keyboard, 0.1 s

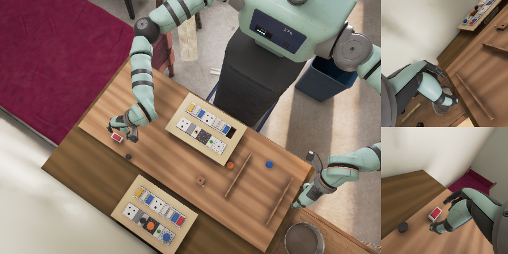R -265 1006 227, -12 93 -33, -93 0 36, 38, tips 13 5 104, 13 74 105, 5 37 62. L 352 937 1, -1 100 0, 56 1 83, 36, tips 13 -6 104, 13 -73 105, 5 -37 63. Base. Camera 1107, 0 97 24, 100 0 0

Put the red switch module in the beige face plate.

R> a7 f6 w1 k1 e3 x1 L> x1
